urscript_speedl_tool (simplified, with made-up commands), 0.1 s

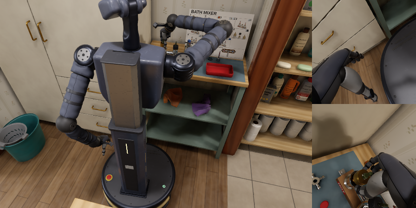R 60 697 1347, -1 100 -1, -28 1 96, 28, tips 16 17 125, 16 76 125, 6 45 63, -10 43 56, -22 42 51. L -334 1264 901, 0 100 0, -16 0 -99, 96, tips 15 12 123, 21 -106 124, 4 -106 125, -13 -107 122, -28 -104 102. Base. Camera 1673, 1 68 73, 100 -1 0

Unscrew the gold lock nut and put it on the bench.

right: speedl(in_tool([-0.005, 0.001, -0.001, 0.01, 0.02, 1.88]), a=5)
right: rq_move(180)
right: set_thumb([0.000, 0.000, 0.000])
right: set_index([0.000, 0.000, 0.000])
right: set_middle([0.000, 0.000, 0.000])
right: set_ring([0.000, 0.000, 0.000])
right: set_little([0.000, 0.000, 0.000])
left: speedl(in_tool([0.000, 0.000, 0.000, 0.00, 0.00, 0.00]), a=5)
left: rq_move(0)
left: set_thumb([0.000, 0.000, 0.000])
left: set_index([0.000, 0.000, 0.000])
left: set_middle([0.000, 0.000, 0.000])
left: set_ring([0.000, 0.000, 0.000])
left: set_little([0.000, 0.000, 0.000])
set_base([0.000, 0.000, 0.00])
